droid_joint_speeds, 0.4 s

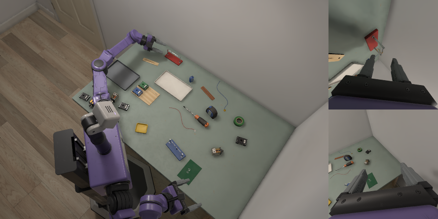R joints 142 89 102 131 63 112 -2, 376 -310 357, 82 11 -56, 17 -98 5, 94. L joints 85 94 89 57 142 71 18, 508 684 93, 85 -37 -37, 49 36 79, 46. Torso joints 584. Base. Camera 219 -447 1415, 12 45 -89, 97 -25 1

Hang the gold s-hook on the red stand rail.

[0.00, 0.00, 0.00, 0.00, 0.00, 0.00, 0.00, 0.00, 0.08, 0.07, 0.11, 0.00, -0.23, 0.15, 0.09, 0.51, 0.000, 0.000, 0.000, 0.000]
